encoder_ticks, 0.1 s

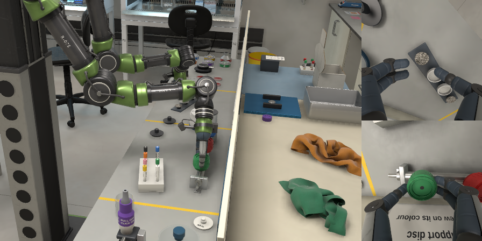R joints -17 22 72 -40 -99 -86, 589 -141 911, 0 0 -100, -14 99 0, 49, tips 0 -34 145, 12 32 146, -12 32 147. L joints 24 2 95 -41 -101 -88, 404 441 884, 0 1 -100, -54 84 0, 43, tips 0 31 129, 12 -29 131, -12 -30 131. Torso joints 737. Base. Camera 707 -1334 1622, -14 89 -43, 98 18 3
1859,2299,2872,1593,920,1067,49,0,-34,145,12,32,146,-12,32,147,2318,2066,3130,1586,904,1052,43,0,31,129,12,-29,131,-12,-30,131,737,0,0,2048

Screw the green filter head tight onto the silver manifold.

1859,2300,2871,1592,919,1068,34,0,-22,143,12,21,144,-12,20,145,2317,2067,3129,1586,905,1052,44,0,31,129,12,-29,131,-12,-30,131,737,0,0,2048
